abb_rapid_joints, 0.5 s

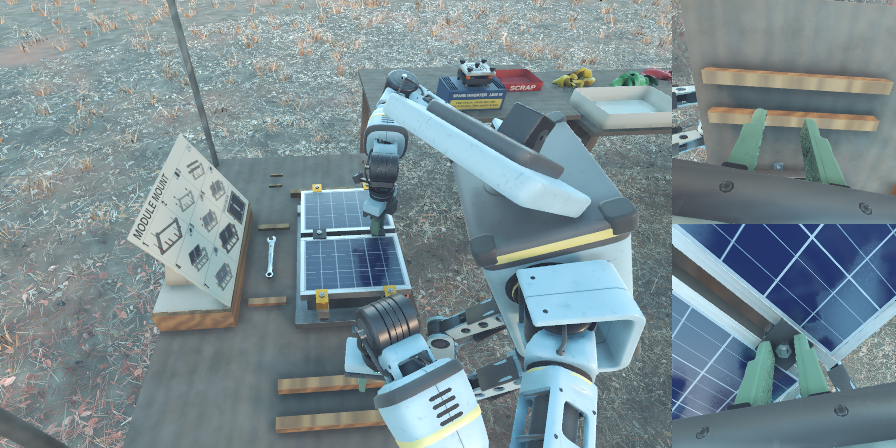R joints 141 41 -108 133 100 -76 115, 363 -148 926, 0 0 -100, -44 -90 0, 21. L joints 100 73 -51 132 100 -109 -31, 365 331 988, 1 0 -100, 100 1 1, 34. Torso joints 378. Base. Camera 405 607 1643, 8 -72 -69, -99 -10 0
T_ROB_R: MoveAbsJ [141.1,40.6,-108.2,132.7,100.2,-76.3,114.6], vmax, fine, tool0;
T_ROB_R: g_MoveTo 21.1;
T_ROB_L: MoveAbsJ [100.3,72.9,-50.5,132.0,100.2,-109.0,-30.8], vmax, fine, tool0;
T_ROB_L: g_MoveTo 33.9;
Set_torso [378.2];
Set_base [0.0,0.0,0.0];

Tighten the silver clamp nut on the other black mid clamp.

T_ROB_R: MoveAbsJ [137.9,41.2,-104.9,132.6,99.2,-79.0,51.0], vmax, fine, tool0;
T_ROB_L: MoveAbsJ [100.2,73.0,-50.6,132.0,100.1,-108.9,-30.9], vmax, fine, tool0;
Set_base [0.1,-0.1,0.0];
